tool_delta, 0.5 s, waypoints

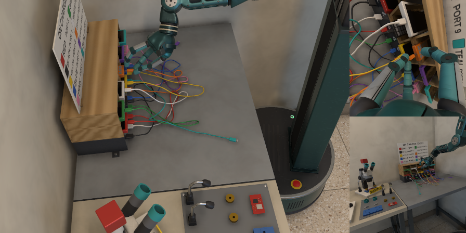R -182 898 925, -74 61 -29, -60 -40 70, 24, tips 0 -5 158, 36 21 152, -12 7 156. Base. Camera 1058, -5 78 62, 100 6 0

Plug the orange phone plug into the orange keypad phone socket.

R502503504500500500485t500506498i500501500m505497498 B500500500
